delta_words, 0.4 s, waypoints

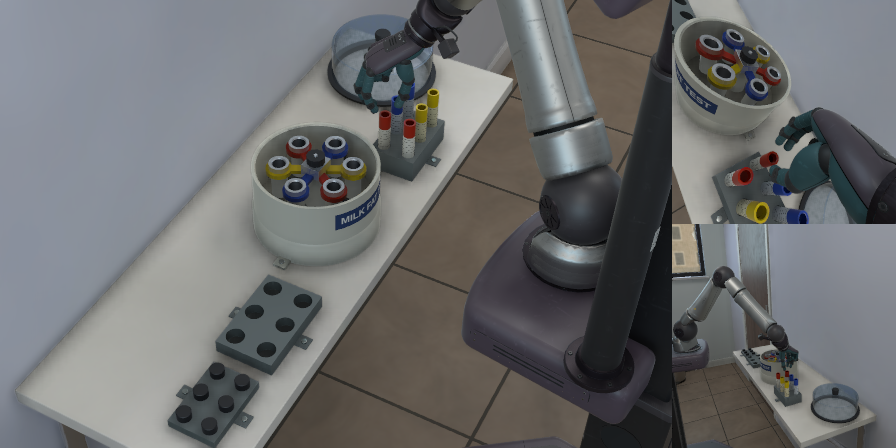R 83 1221 1525, 0 100 0, -99 0 -11, 28, tips 15 25 124, 24 68 125, 6 68 125, -10 40 66, -22 39 60. Base. Camera 1365, 0 71 71, 100 0 0

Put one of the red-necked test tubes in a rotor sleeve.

R left 1 down 24 tipaway 0 close 1t500499500i500500500m500500499r500500500l501500499 B500500500
